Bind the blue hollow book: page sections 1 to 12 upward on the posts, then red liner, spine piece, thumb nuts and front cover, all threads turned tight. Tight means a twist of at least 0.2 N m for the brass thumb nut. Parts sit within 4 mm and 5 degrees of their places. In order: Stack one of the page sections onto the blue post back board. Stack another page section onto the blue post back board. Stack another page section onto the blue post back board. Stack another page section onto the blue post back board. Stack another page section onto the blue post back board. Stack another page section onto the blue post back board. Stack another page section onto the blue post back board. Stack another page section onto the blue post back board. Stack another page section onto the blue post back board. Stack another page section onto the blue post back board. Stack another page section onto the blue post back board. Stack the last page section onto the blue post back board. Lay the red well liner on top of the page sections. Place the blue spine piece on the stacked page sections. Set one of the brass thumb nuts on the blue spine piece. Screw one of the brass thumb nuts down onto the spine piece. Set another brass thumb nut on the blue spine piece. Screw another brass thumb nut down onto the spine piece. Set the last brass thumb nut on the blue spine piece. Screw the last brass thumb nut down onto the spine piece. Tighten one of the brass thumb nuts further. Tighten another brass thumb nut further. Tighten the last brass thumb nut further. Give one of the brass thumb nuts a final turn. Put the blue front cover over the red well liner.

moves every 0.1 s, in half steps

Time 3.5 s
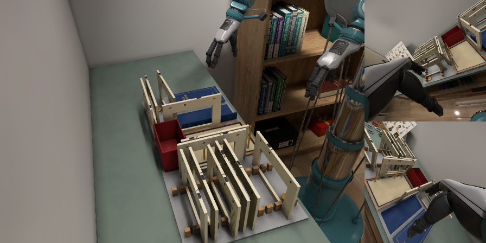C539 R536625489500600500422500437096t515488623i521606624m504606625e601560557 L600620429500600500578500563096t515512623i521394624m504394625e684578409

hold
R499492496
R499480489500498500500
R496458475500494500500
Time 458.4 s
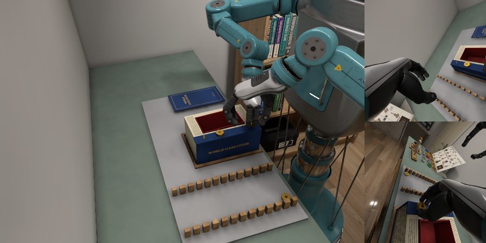C539 R554653433500600500476500403018t515530624i524563625m506564625e534599526 L539611384500600500599500484046t515484624i524423625m507423625e617593341

hold
hold
hold
R500500500
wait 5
R500502500
R500508500
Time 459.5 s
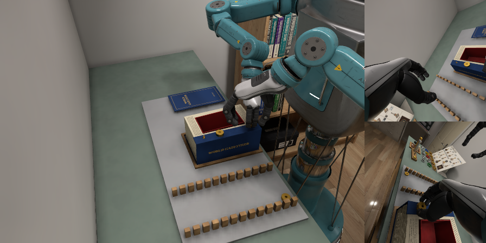C539 R554653433500600500476500403018t515530624i524563625m506564625e534599526 L539611384500600500599500484046t515484624i524423625m507423625e617593341

R499512502e500500500
R500514500
R500514500
R500514500
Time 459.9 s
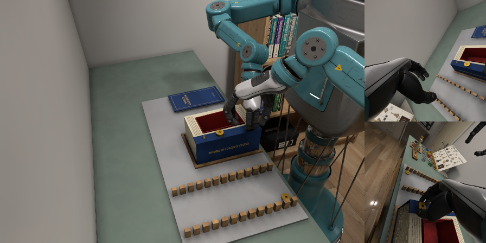C539 R554656434500600500476500403018t516530624i524562625m506563624e535600526 L539611384500600500599500484046t515484624i524423625m507423625e617593341

Rt501509498i499495499m500496499
Rt501510498
Rt501511497
hold
R498504501
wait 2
R500504500500502500500t501517495i498492498m500494498
R502504501500508500500t501521493i498490497m500492497
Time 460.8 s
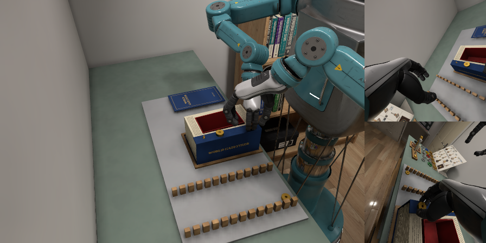C539 R554656434500600499475500403017t516530624i524562625m506563625e535600526 L539611384500600500599500484046t515484624i524423625m507423625e617593341

R502504501500528500500
R500506500501550498500
R500506500501572498500
R500504500502586501500e515530438
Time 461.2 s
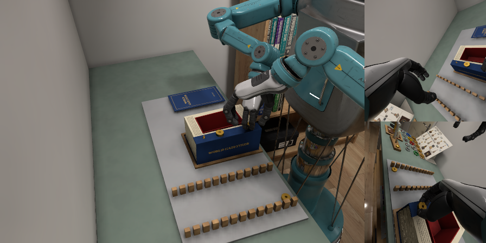C539 R554656433501600499439500421017t515531624i524561625m507563625e536605521 L539611384500600500599500484046t515484624i524423625m507423625e617593341

R500504500502594501500
R500504500502594501500
R499504502500582500500e528530429
R499504502500562500500e519508443
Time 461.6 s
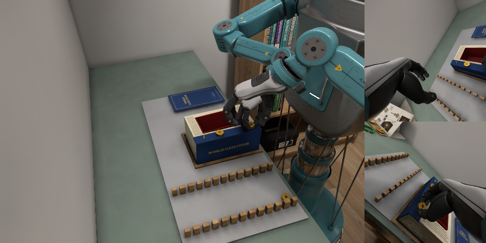C539 R554656433501600499404500470017t515531624i524561625m507563625e541611506 L539611384500600500599500484046t515484624i524423625m507423625e617593341

R501504502502536501500
hold
hold
R499502502t503516496i499493498m499493498e498490499
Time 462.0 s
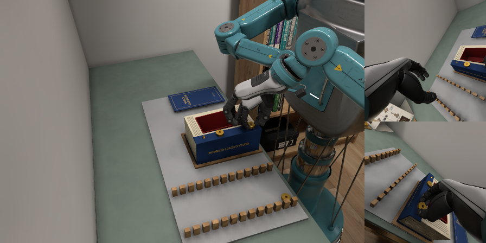C539 R554656433500600499402500480017t515531624i524561625m507563625e542611502 L539611384500600500599500484046t515484624i524423625m507423625e617593341

R499498502500496500500t501505499i500498499m500498499e493478502
R499498502500482500500t500499500i500501500m500501500e486468512
R499500502500462500500i500501500m500501500
R499500502500432500500t499498500i499501500m500502500
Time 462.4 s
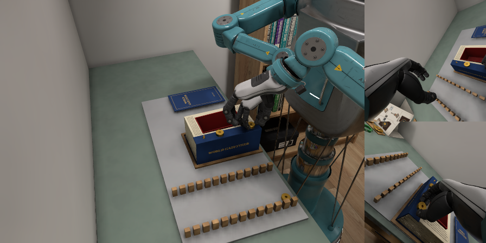C539 R554656433500600499408500461021t515528624i524563625m507565625e539606505 L539611384500600500599500484046t515484624i524423625m507423625e617593341

R500500500500408500500t499498500i500502500m500503500
R500500500501398498500t499495500i500507500m500506500
R502498501501398498500t500494500i500509500
R500498500498406499500i500506500m500504500
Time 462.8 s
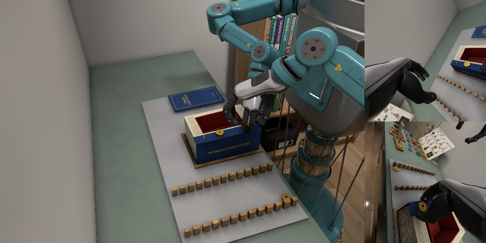C539 R555656434500600501457501410032t514523624i524571625m507570625e535600521 L539611384500600500599500484046t515484624i524423625m507423625e617593341

R500500500498418499500
R500498500498426499500
R498498499501432498500
R498498499501436498500
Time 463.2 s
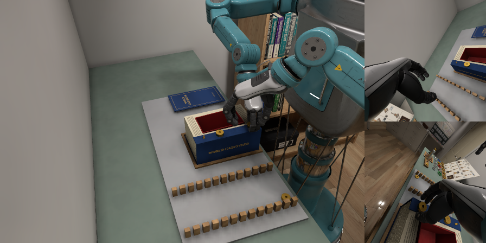C539 R554656434500600501508501400035t515522624i524572625m507572625e534594526 L539611384500600500599500484046t515484624i524423625m507423625e617593341

R499500498498436499500
R498500499498434499500
R500500500500430500500
R502500501500424500500
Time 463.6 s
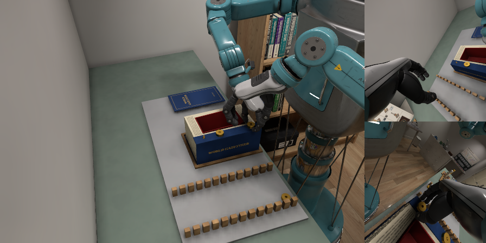C539 R554656434500600501555501416035t515522624i524572625m507572625e534595523 L539611384500600500599500484046t515484624i524423625m507423625e617593341

R502500499500416500500
R501500498500408500500
R501500498500402500500e519510416
R500500500500398500500
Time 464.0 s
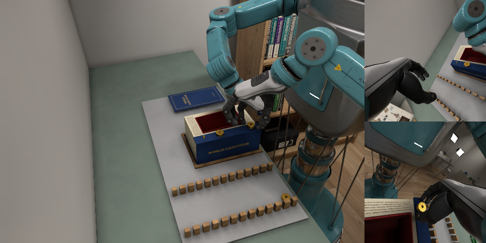C539 R554656433501600500595500470035t515522624i524572625m507572625e537600509 L539611384500600500599500484046t515484624i524423625m507423625e617593341

R500500500502398501500
R502500501502418501500e531490418
R500500500501442502500t500503500i500497500m500498500
R498502501499468502500t500509500i500491500m500492500
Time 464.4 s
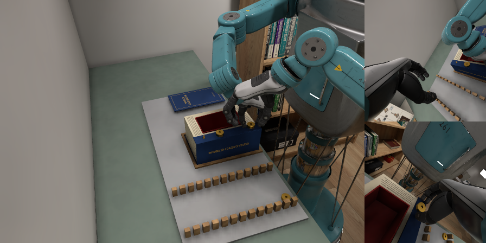C539 R555656433501600500597499523032t515523624i524570625m507571625e543599493 L539611384500600500599500484046t515484624i524423625m507423625e617593341

R500500500499488502500t500512500i500488500m500489500
R500500500t500508500i500492500m500492500
Rt501504498i499501499m500502499
R502502501502504501500t501511496i499500498m499500498
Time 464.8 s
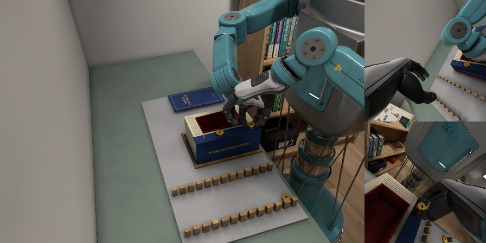C539 R554656433500600500597500525021t515528625i524563625m507564625e543599491 L539611384500600500599500484046t515484624i524423625m507423625e617593341

R502502501500508500500t502518493i498495497m499496497
R502500501500526500500t502519494
R502498501500548500500t502519494i499492498m500493498
R504498501500574500500e471502568
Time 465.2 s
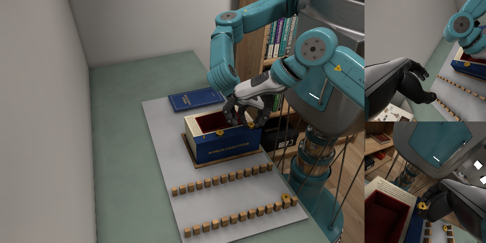C539 R554656434500600501600500500017t515530624i523562624m506563624e541600496 L539611384500600500599500484046t515484624i524423625m507423625e617593341

R502500501500590500500
R502498501500596500500
R502498501498596499500t503519494e477490589
R502500501498590499500
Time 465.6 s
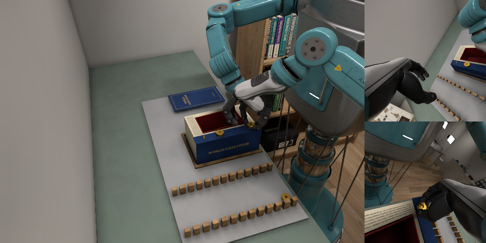C539 R554656434500600501577501436017t514530624i524562624m506563624e536599514 L539611384500600500599500484046t515484624i524423625m507423625e617593341

R500498500498582499500
R501498498498574499500e492464541
R501500498498570499500
R500498500499564498500
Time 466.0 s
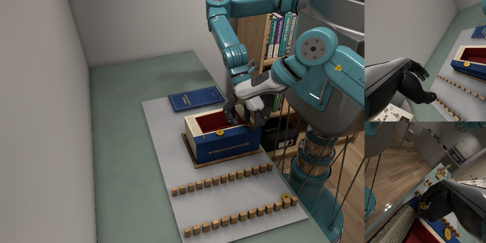C539 R554656434500600500538500408017t515531624i524562624m506563624e534592524 L539611384500600500599500484046t515484624i524423625m507423625e617593341

R502498501501560498500
R502500501500560500500
R502500501500562500500
R500500500501566498500
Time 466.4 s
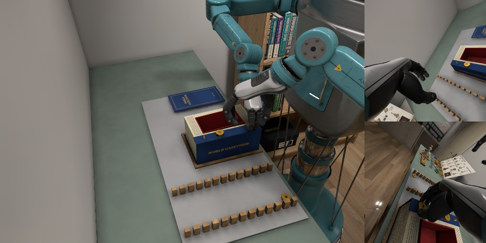C539 R554656434500600500489500401017t514531624i524562624m506564624e534590525 L539611384500600500599500484046t515484624i524423625m507423625e617593341

R501500498500570500500m499492497
R501500498500578500500
R500500500500588500500
R498500499502596501500e513530429
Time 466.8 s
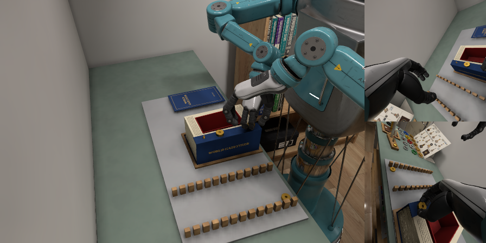C539 R555656434501600499443500418017t514531624i524562624m505564624e535598519 L539611384500600500599500484046t515484624i524423625m507423625e617593341

R498498499502596501500
R500498500502582501500
R500498500502564501500
R499498502502538501500
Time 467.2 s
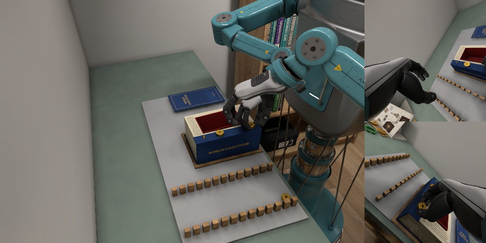C539 R555656433501600499407500464017t514531624i524562624m505564624e539604505 L539611384500600500599500484046t515484624i524423625m507423625e617593341

Re505498485
hold
hold
R500500500t502513496i499494498m500494497
R500500500500496500500t501504499i500498499m500498499
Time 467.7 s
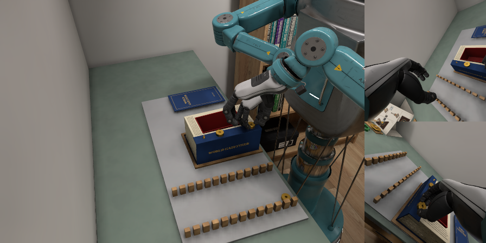C539 R555656433500600499405500469017t515531624i524562625m505564624e539604503 L539611384500600500599500484046t515484624i524423625m507423625e617593341

R499500502500480500500t500499500i500501500m500501500
R499500502500462500500t500499500i500501500m500501500
R500500500500434500500t500499500i500502500m500502500
R500500500502410501500t499498500i500502500m500503500e477466575
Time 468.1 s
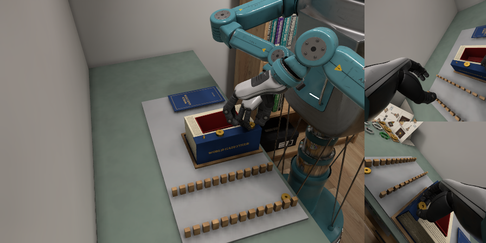C539 R555656433500600499417500444021t516529624i524564625m505565624e537602510 L539611384500600500599500484046t515484624i524423625m507423625e617593341

R498500501500402500500t499494500i500506500m500506500
R499500502501406498500t500493500m500505501
R499500502501416498500t500495500i500505501m501503501e492462548
R500500500499424498500m501501501
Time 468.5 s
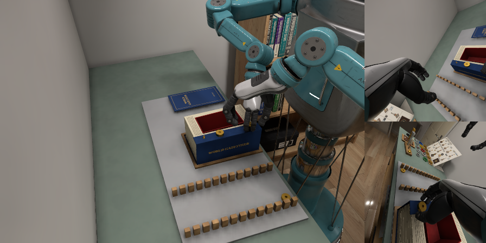C539 R555656434500600501470501405033t515522624i524570625m506571625e534594523 L539611384500600500599500484046t515484624i524423625m507423625e617593341

R500500500499432498500m501501500
R500500500498440499500
R498498499500444500500
R498498499500444500500
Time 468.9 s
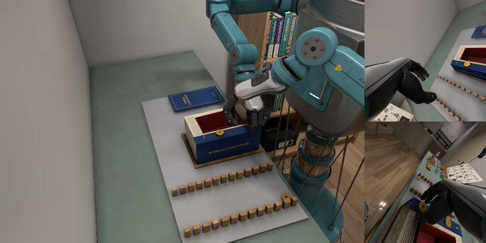C539 R555656434500600501516501401035t515522624i524572626m507572625e534588525 L539611384500600500599500484046t515484624i524423625m507423625e617593341

R498500499500440500500
R500500500500436500500
R501500498501428498500
R501500498501420498500
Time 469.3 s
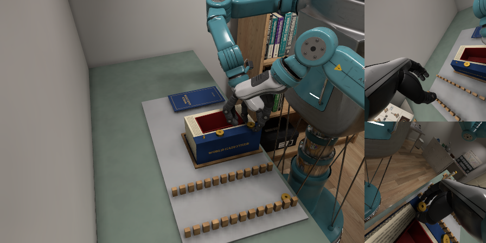C539 R554656434500600501553501415035t515522624i524572626m507572625e534593521 L539611384500600500599500484046t515484624i524423625m507423625e617593341

R502502501500412500500
R502500501500406500500e517518424
R500500500500400500500
R501500498499402502500
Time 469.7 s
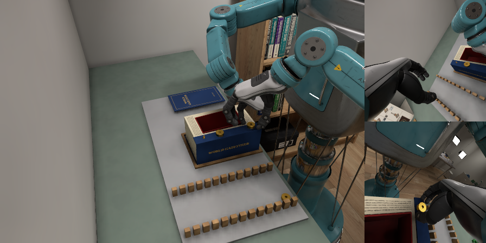C539 R554656434501600500597499474035t515522624i524572626m507572625e538599505 L539611384500600500599500484046t515484624i524423625m507423625e617593341

R501500498499420502500e530494421
R500500500501442502500t500502500i500496500m500498500
R499500502501468502500t500508500i500491500m500492500
Rt500511500i500487499m500488500
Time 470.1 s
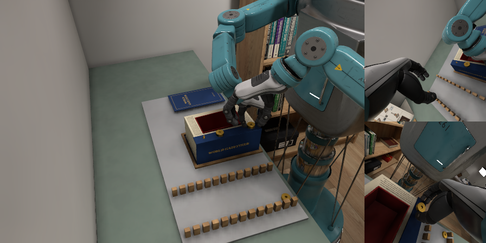C539 R555656434500600500598500518029t515524624i524568626m507569625e542598493 L539611384500600500599500484046t515484624i524423625m507423625e617593341

R498502499t500511500i500494499m500489500
Rt500497500i500495500m500495500
R500502500500502500500t501503499i499498500m500498499
R500502500500508500500t501512496i498494498m499495497
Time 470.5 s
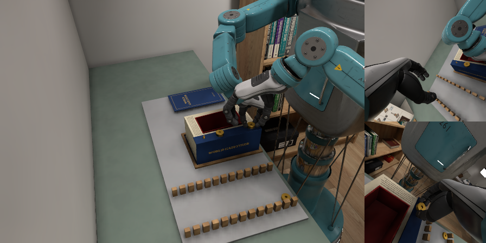C539 R555656434500600500598500519020t515526625i524561626m507562626e543598493 L539611384500600500599500484046t515484624i524423625m507423625e617593341

R498500499500528500500t502521494i498492497m499492496
R498500499500548500500t502521493i498491497m499491496e480502546
R500500500500574500500t502518495m500492497
R500500500500592500500e469494587
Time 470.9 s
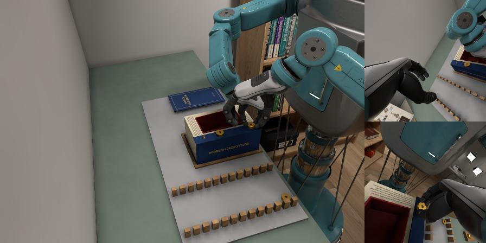C539 R554656434500600501599500484017t515530624i524561625m506562625e539599502 L539611384500600500599500484046t515484624i524423625m507423625e617593341

R500500500500596500500
R500500500500594500500t502520494i498490497m500491496
R499500502498588499500e485472569
R499500502498580499500
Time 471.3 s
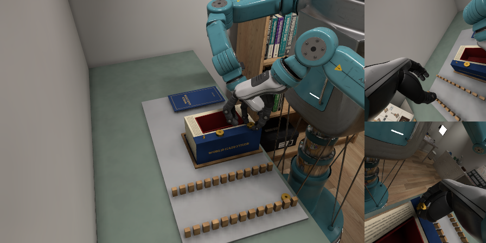C539 R554656433500600501572501431017t515529624i524560625m507562625e534595519 L539611384500600500599500484046t515484624i524423625m507423625e617593341

R499500502500572500500m499490496
R500500500500566500500
R499500502500560500500
R499500502500556500500
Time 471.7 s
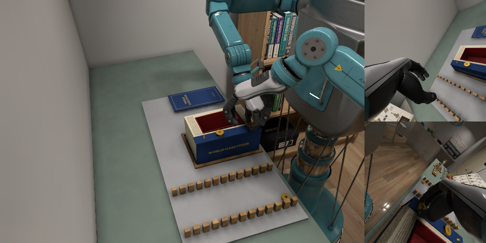C539 R555656433500600500523500403016t514530624i524560626m506562625e534585523 L539611384500600500599500484046t515484624i524423625m507423625e617593341

R499502502500556500500
R499500502500558500500
R499500502502564501500
R500500500502572501500e502532480
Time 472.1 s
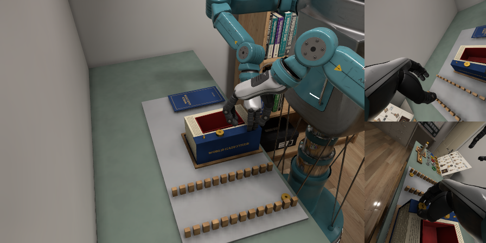C539 R555656433501600500481500402016t513531624i524561626m506563626e534588524 L539611384500600500599500484046t515484624i524423625m507423625e617593341

R500500500502582501500
R499500502501592502500
R499500502501598502500e515532425
R499500502502598501500
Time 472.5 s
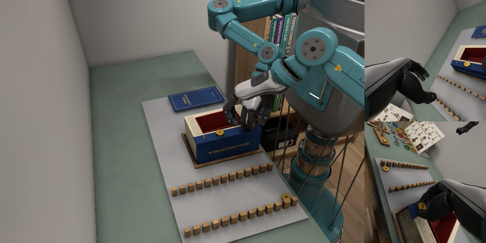C539 R554656433501600499426500433016t514530624i524561626m506563625e535596513 L539611384500600500599500484046t515484624i524423625m507423625e617593341

R499500502502586501500
R501500502501566502500e522522440
R501500502501536502500
hold
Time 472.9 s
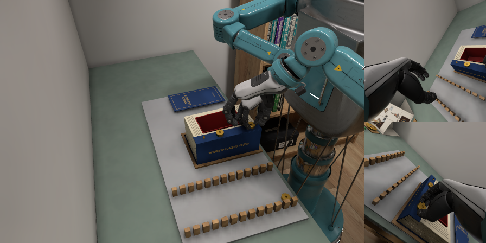C539 R554656433500600498403500474016t514530624i524561626m506563625e539600502 L539611384500600500599500484046t515484624i524423625m507423625e617593341

hold
Rt503514496i499491497m500492497
R501500502502496501500t501505499i500497499m500497499
R501500502502482501500t500499500i500501500m500501500
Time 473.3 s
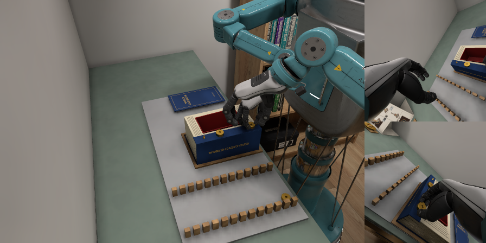C539 R554656433500600498404499472018t514530624i525562626m506563626e539600502 L539611384500600500599500484046t515484624i524423625m507423625e617593341

R500500500502462499500t500499500i499501500m500501500
R500502500502432499500t499498500i499502500m500501500e479474554
R500502500502408501500t499498500i499502500m500502500
R499500502500398500500t500494500i500507500m500505500
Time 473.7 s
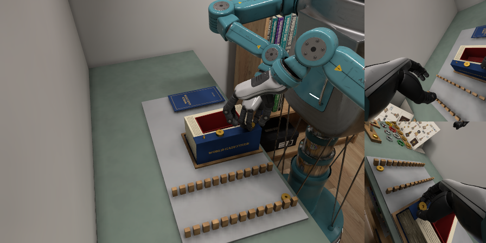C539 R555656433500600500431500427023t514527624i523565626m506566626e535596512 L539611384500600500599500484046t515484624i524423625m507423625e617593341

R499498502500400500500t500492500i500510499m500507499e486462573
R498498501500410500500t501495500i500507499
R498498499500424500500i500503500
R498500499498434499500
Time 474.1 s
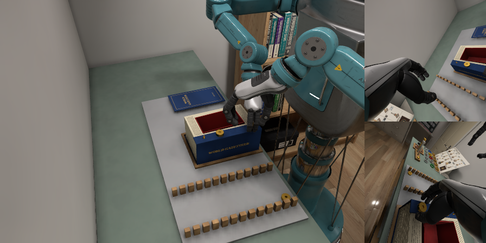C539 R555656434500600501487501401036t515521624i524573626m506572625e534588523 L539611384500600500599500484046t515484624i524423625m507423625e617593341

R498500501498440499500i500499500
R496500501500446500500
R499500498500448500500
R499500498500446500500
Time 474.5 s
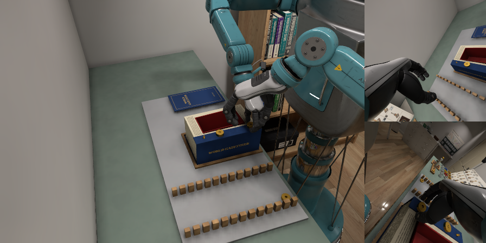C539 R554656433500600500527500404036t515521624i524572625m506572625e534583523 L539611384500600500599500484046t515484624i524423625m507423625e617593341

R500500500500442500500
R502500501500432500500
R502500501501422498500
R500500500501412498500
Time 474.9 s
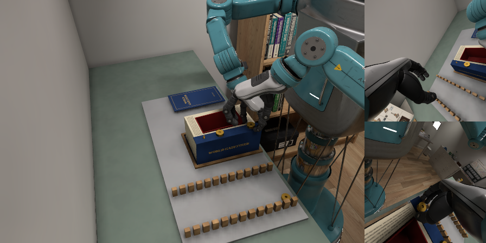C539 R554656434500600501565500424035t515521624i524572625m506572625e534592519 L539611384500600500599500484046t515484624i524423625m507423625e617593341

R501500498500406500500e516526427
R501500498499400502500
R500500500499398502500
R502500501502416501500
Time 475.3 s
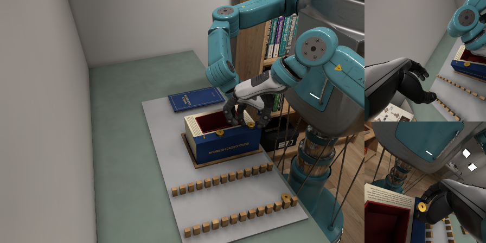C539 R555656434501600500600499493035t515521624i524572625m506572625e538597502 L539611384500600500599500484046t515484624i524423625m507423625e617593341

R500500500501442502500t500503500i500497500m500498500
R498502499501470502500t500508500i500492500m500492500e515508471
R498502499501488502500t500512500i500488500m500489500
Rt500511500i500490500m500489500
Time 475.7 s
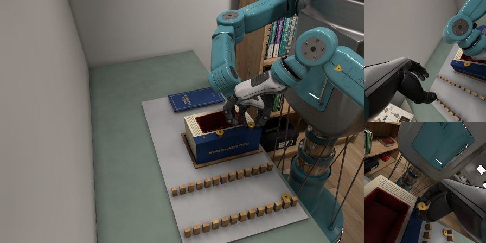C539 R554656433500600501599500513020t515528625i524563626m506564625e542599494 L539611384500600500599500484046t515484624i524423625m507423625e617593341

R500500500499502502500t501503499i500500499m500500499
R502500501500504500500t501510496i499497498m500500498
R500500500500508500500t502518493i498493497m500497497
R500500500500526500500t502518494m500495498
